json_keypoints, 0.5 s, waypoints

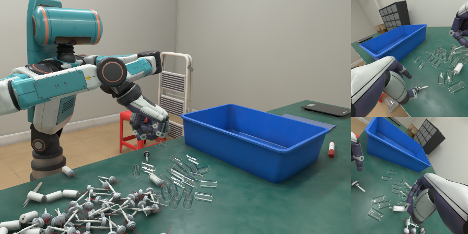R 512 -406 113, 0 0 -100, 98 22 0, 0, tips 17 41 103, 20 51 102, 6 34 80, -8 29 72, -17 28 67. L 469 -248 68, 10 -40 -91, -97 -24 0, 13, tips 15 -25 122, 15 -70 123, 7 -36 87, -9 -31 78, -19 -32 70. Camera 603 -1140 413, -4 95 -29, 100 6 3
{"right": {"points": [511.2, -405.9, 233.4, 501.9, -408.5, 113.3, 521.4, -404.1, 113.4], "thumb": [17.4, 41.4, 102.8], "index": [20.5, 51.3, 102.1], "middle": [6.4, 33.9, 79.9], "ring": [-7.7, 29.4, 72.5], "little": [-16.9, 28.0, 66.5]}, "left": {"points": [456.3, -199.7, 177.4, 452.6, -251.8, 68.1, 484.7, -243.7, 68.2], "thumb": [14.9, -25.0, 121.7], "index": [15.4, -70.1, 122.9], "middle": [6.6, -36.1, 87.1], "ring": [-8.7, -31.3, 78.3], "little": [-18.6, -32.4, 70.4]}}

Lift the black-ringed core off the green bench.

{"right": {"points": [508.4, -406.4, 233.0, 498.8, -409.2, 113.0, 518.3, -404.5, 113.0], "thumb": [18.0, 43.9, 101.6], "index": [21.1, 48.7, 100.2], "middle": [6.4, 33.9, 80.0], "ring": [-8.1, 28.9, 69.9], "little": [-15.6, 29.1, 67.3]}, "left": {"points": [455.8, -201.3, 173.4, 452.3, -253.6, 64.1, 484.4, -245.5, 64.3], "thumb": [15.2, -25.1, 121.6], "index": [15.4, -70.5, 122.9], "middle": [6.6, -36.1, 87.2], "ring": [-8.7, -30.9, 78.0], "little": [-18.1, -32.3, 71.2]}}
